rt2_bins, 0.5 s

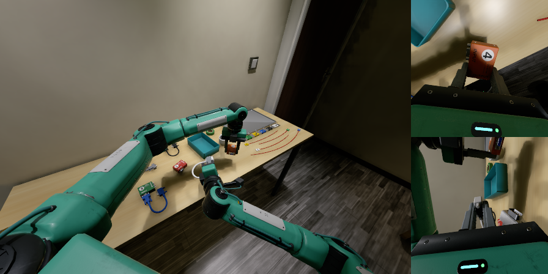R 551 158 144, 90 39 -18, -4 -32 -94, 14. L 696 88 102, -11 -1 -99, 12 -99 0, 44. Camera 138 30 598, 75 27 -60, 34 -94 0

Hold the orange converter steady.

0 166 119 132 123 111 98 255 145 134 149 124 152 233 183
